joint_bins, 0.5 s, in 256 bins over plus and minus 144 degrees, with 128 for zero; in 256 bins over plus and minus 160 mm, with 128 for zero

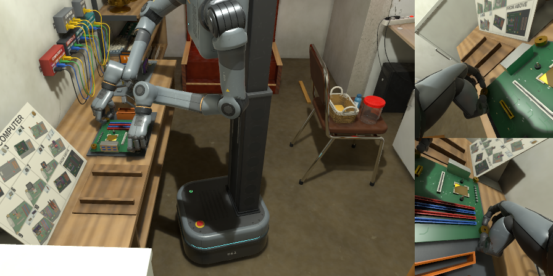R joints 37 50 -79 99 23 -31 42, 509 -80 28, 0 0 -100, 74 67 -1, 6, tips 17 30 107, 25 61 108, 6 44 73, -13 40 65. L joints -10 7 -42 99 -36 -98 105, 388 151 31, -1 0 -100, -39 -92 0, 5, tips 14 -31 107, 25 -62 108, 6 -44 71, -13 -40 63. Torso joints 763. Base. Camera 366 1248 872, -18 -78 -60, -97 23 0

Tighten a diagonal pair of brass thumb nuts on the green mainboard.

113 111 142 125 102 94 165 0 127 121 132 128 134 133 128 128 125 128 128 125 127 152 122 140 140 155 102 0 127 138 134 129 120 134 128 128 125 128 127 125 128 128 128 128
